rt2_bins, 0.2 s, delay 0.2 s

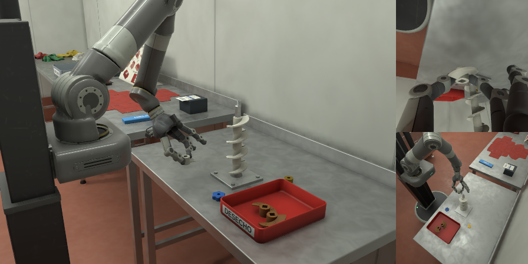R 442 158 77, 35 -46 -82, 86 51 8, 26, tips 0 -25 176, 30 105 171, 0 23 178, -30 106 171. Camera -141 -956 610, 47 82 -33, 86 -50 -1

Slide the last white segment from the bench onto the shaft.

0 141 116 158 129 128 133 237 128 128 128 128 128 128 128 128 128 128 128 128
